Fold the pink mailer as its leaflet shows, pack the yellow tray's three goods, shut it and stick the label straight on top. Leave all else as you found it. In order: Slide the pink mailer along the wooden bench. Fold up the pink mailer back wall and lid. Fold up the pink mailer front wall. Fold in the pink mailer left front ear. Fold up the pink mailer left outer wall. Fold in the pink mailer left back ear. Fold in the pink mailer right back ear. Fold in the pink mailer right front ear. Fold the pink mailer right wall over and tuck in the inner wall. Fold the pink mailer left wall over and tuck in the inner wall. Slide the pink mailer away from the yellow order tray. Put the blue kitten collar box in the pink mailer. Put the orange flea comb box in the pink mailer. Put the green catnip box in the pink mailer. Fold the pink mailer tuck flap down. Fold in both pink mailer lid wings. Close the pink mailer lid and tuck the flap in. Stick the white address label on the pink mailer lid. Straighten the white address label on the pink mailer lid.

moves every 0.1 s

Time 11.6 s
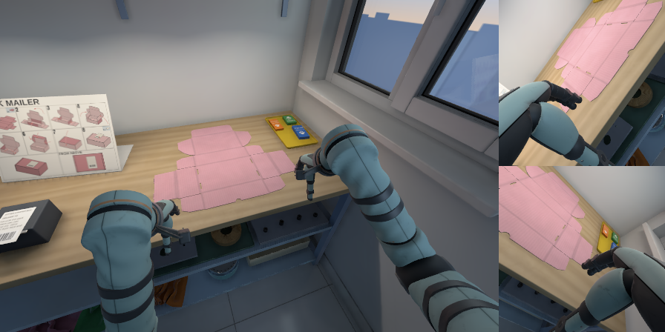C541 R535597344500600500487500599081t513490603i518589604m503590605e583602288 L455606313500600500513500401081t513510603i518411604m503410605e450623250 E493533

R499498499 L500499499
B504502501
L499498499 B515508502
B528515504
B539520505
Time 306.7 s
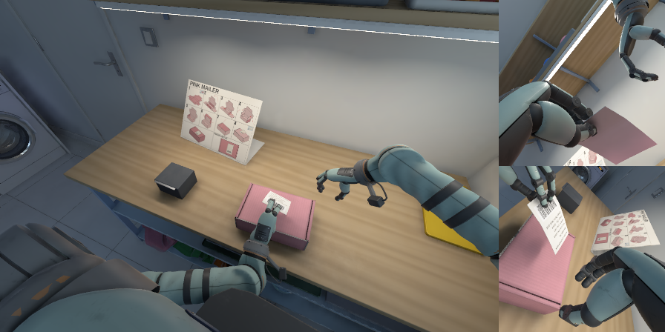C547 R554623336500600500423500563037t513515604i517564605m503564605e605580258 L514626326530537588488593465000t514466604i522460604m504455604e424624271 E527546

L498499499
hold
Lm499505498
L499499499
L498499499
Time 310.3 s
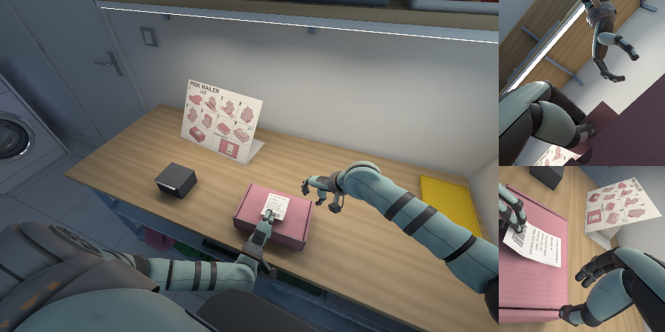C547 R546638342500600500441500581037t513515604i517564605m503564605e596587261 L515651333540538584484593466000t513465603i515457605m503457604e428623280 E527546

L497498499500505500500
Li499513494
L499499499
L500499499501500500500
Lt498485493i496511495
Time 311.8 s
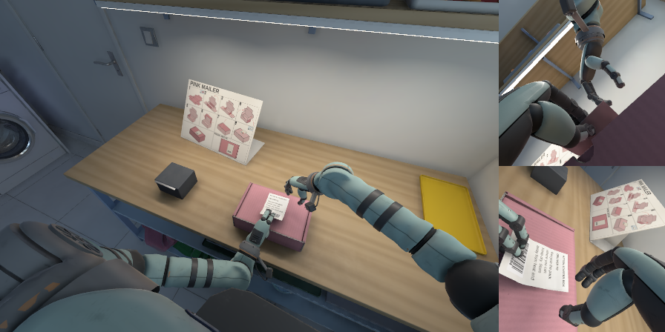C547 R534643346500600500441500581037t513515604i517564605m503564605e585590267 L514651333543537582483593467000t513465603i517457605m503457604e426622282 E527546

R472513507
R477517506
R485517504
R493514501
R498511499
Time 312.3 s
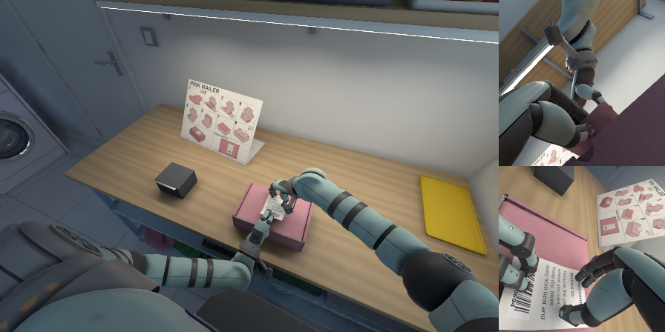C547 R521653349501600500441500581037t513515604i517564605m503564605e572592270 L515651333543537582483593467000t513465603i517457605m503457604e426622282 E527546

R500509499
R501509498t500501500 L500497499t500492497i500507497m500501499
R501509498 L500496500t500499500i500499500m500500499
Rt501506500i500497500m500499500 L501495500t500500499m500499500
Rt501511499i500495500m500498500 L501495500t500501499i500498500m500498500
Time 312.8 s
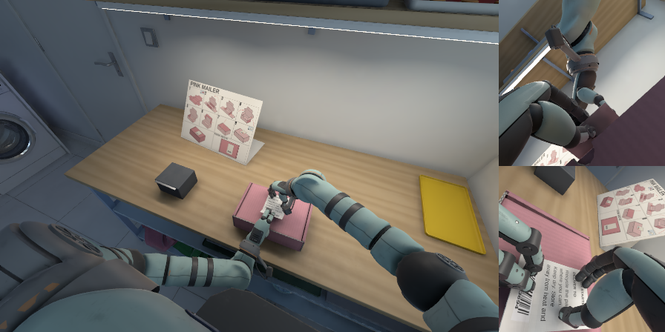C547 R521654351500600501441500581037t512513604i517563605m503563604e570592271 L515651334543538582483593467000t512469604i517457605m503457603e426622283 E527546

Rt501515498i500493499m500497500 L500495500t501498499i500499500m500499501
Rt501514498 L500495500t501497499i500498500m500498500
Rt501510498 L500495501t501501499i500493500m500494500
Rt500502500i500497500m500500501 L500495500t500507499i500488500m500490501
Rt500500501m500500501 L500496497t500504499i500492500m500494501
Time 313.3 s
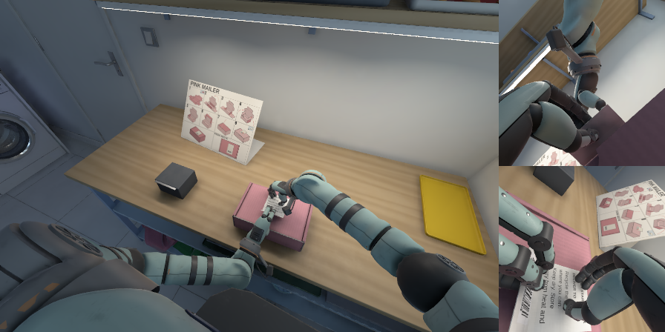C547 R520654351499600501441499581026t513522603i517561604m503560604e570593270 L515649335543537582483593467007t513472604i517453605m503453604e426622283 E527546

Rt500498501 L498497492t500507499i501492500m500493501
Rt500497501i501499501 L496498489t500505500
Rt500496501 L494498486e493500495
Rm500502501 L494497484
Rt498498501i500502501 L494497484t500496499
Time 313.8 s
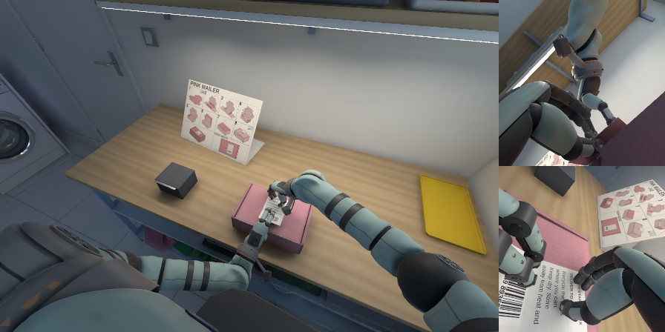C547 R520653350500600501441499581026t516519604i518557604m503559604e570593271 L513649330543537582483593467029t512485605i518443605m503444605e424622281 E527546

Rt497498500i499505501m500504501 L495498487t500494499
Rt496498500m500504501 L497498491t500493499
Lt500493498
Lt500493498
hold
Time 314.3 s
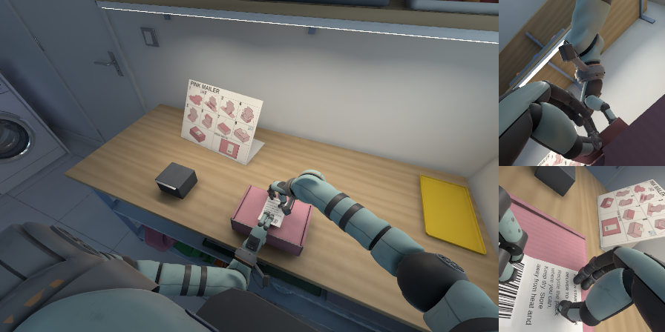C547 R520653350500600501441499581028t517518604i518557604m503560604e570593271 L512649328544537582483593467025t513481604i518443605m503444605e422622279 E527546

Rt496498501i500506501 Lt500496500
R504509500 Lt500499501
L500500500t500501501
L499500496
L497500493
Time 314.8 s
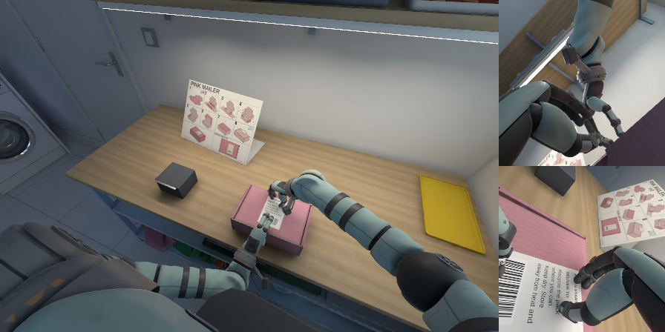C547 R520653351500600501441499581029t515518604i518558604m504561604e570593271 L511648326543537582483593467022t513478604i518443605m503444605e421622279 E527546

L497500493
L497500493
L497500492
L498500495
L500499499
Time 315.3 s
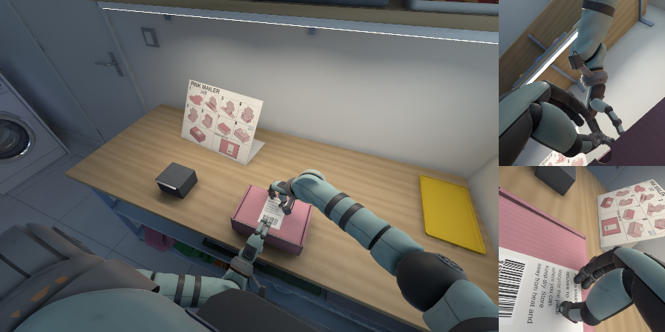C547 R520653351500600501441500581029t515518604i518558604m504561604e570592272 L509649321543537582483593467022t513478604i518443605m503444605e420622276 E527546

hold
hold
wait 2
L501500503
L502501504
hold
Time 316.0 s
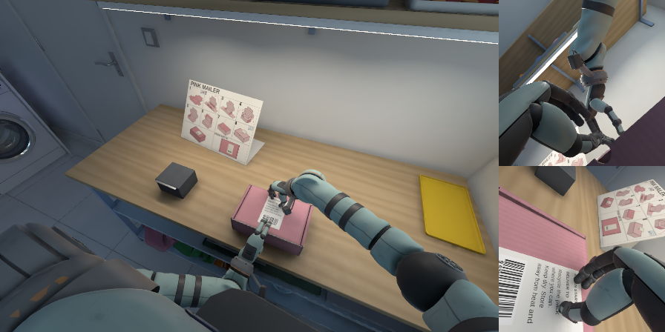C547 R520653351500600501441500581029t515518604i518558604m504561604e570592272 L510649322543537582483593467022t513478604i518443605m503444605e420622276 E527546

hold
hold
R504500499 L483490498499500500500t500503500i500498500m500497500
R503492498 L466481496498501501500t500504500i500497500m500496500
R498490492 L462478502495504503500t500505500i500495500m500495500e455471510
R493491483t499499500m500501500 L464478509492506505500t500503500i500497500e456462522
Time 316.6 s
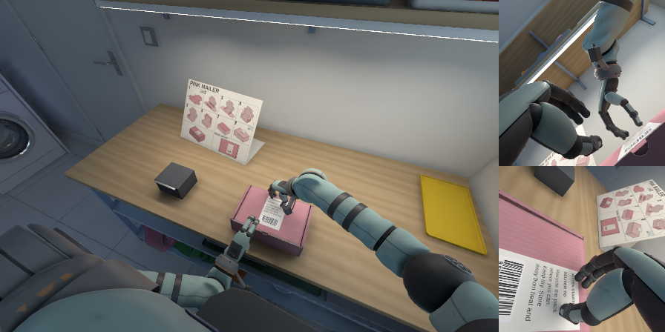C547 R520651348500600500441500581034t513516605i518563605m503563605e573593269 L498643320545542579480591463028t513481604i518440605m503440605e406615275 E527546

R492497479 L466478514490507507500t500505500i500495500m500495500e459455527
R493503480 L467478517489508508500t500503500i500497500m500497500e462447530
R496508487 L467479519490509508500t500505500i500495500m500495500e467439532
R499511495 L466481521490510508500t500502500i500498500m500498500
L463482522491511507500t500506500i500495500m500494500
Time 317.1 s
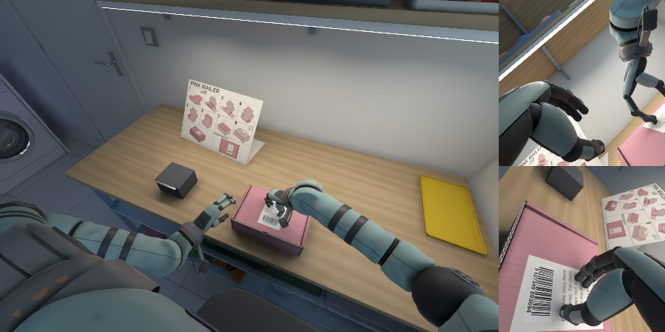C547 R517653341500600501441499581035t513515605i518562605m503563604e576596266 L479633330549564560460577451039t512486604i518435605m503435605e386583292 E527546

R501503498499500500500m500501501 L464483521493510506500t500503500i500498500m500498500
R501497498i500502501 L478490513496506504500t500505500i500495500m500495500
R501491497 L493496504
R497489491
R494492483
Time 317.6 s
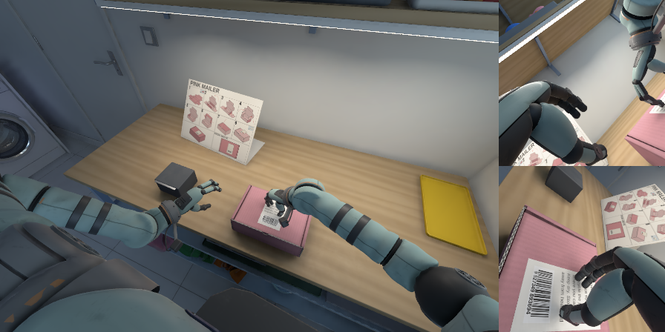C547 R517651339500600500441500581036t512515604i518564606m503564605e578596265 L469629335550571550451571450050t512492604i518429605m503429605e382564295 E527546

R493498480i500499500
R493504482
R496508489
R499510495 L500499499
R500507498
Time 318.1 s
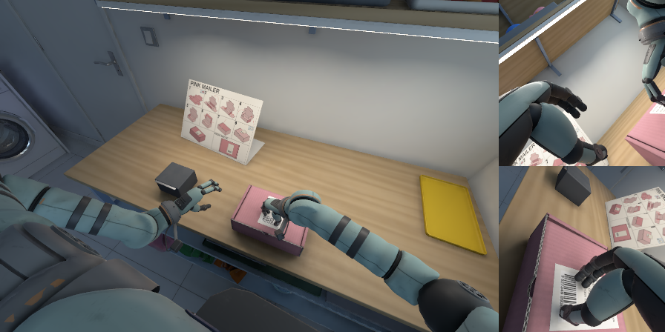C547 R514654333500600500441500581035t512515604i518563606m503563605e579600262 L469629336550570550451571450050t512492604i518429605m503429605e382564296 E527546

R501502498
R501492498i500501500
R502480498
R510469495
R520464489e527485498
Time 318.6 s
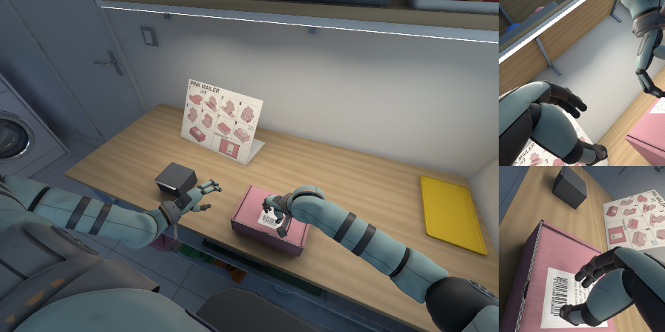C547 R516646331500600500441500581036t512515604i518564606m503564605e583597262 L469629335550570550451571450050t512492604i518429605m503429605e382564295 E527546

R527468485e532485493
R532475483e532488488
R536481481e533490482
R538485479e533490478
R538487479e532489476
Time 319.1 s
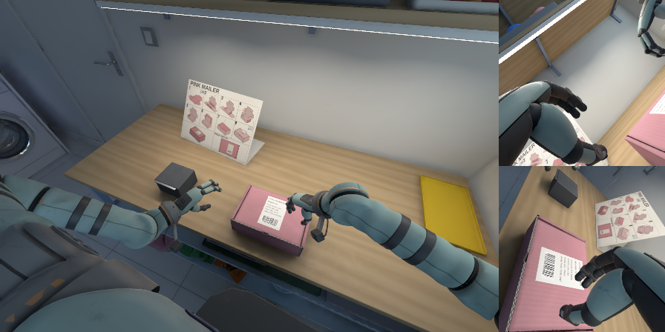C547 R533634323500600500441500581036t512515604i518564606m503564605e601591254 L469629336550570550451571450050t512492604i518429605m503429605e382564296 E527546

R538487479
R539487479
R537487480
R523492487
hold
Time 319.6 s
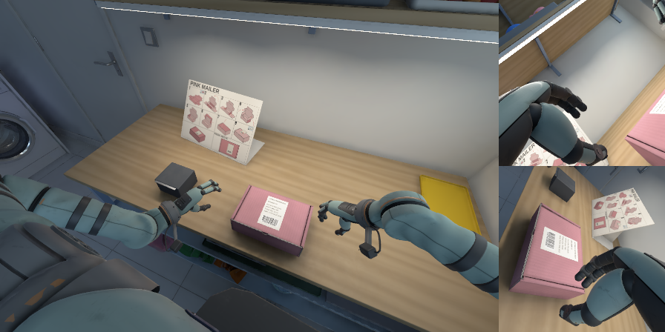C547 R551628313500600500441500581036t512515604i518564606m503564605e615584241 L468629336550570550451571450050t512492604i518429605m503429605e382564296 E527546

hold
hold
R500498499
hold
L501497496
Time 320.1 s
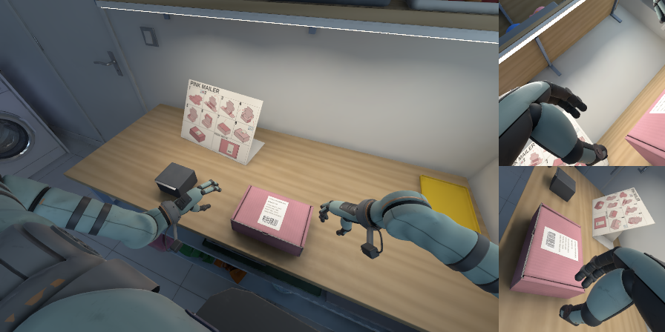C547 R552628313500600500441500581036t512515604i518564606m503564605e616584241 L469629336550570550451571450050t512492604i518429605m503429605e382564296 E527546

hold
L500498497
R500499499
hold
hold
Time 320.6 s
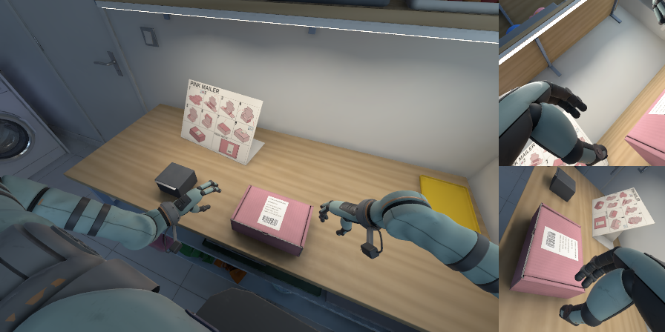C547 R552628313500600500441500581036t512515604i518564606m503564605e615584241 L468628335550570550451571450050t512492604i518429605m503429605e382564295 E527546

hold
hold
hold
hold
hold
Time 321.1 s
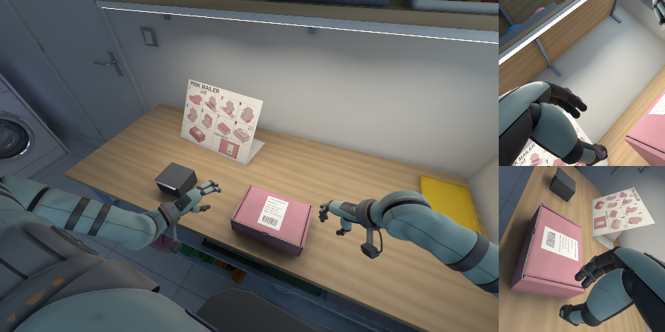C547 R552628313500600500441500581036t512515604i518564606m503564605e615584241 L468628335550570550451571450050t512492604i518429605m503429605e382564296 E527546

done
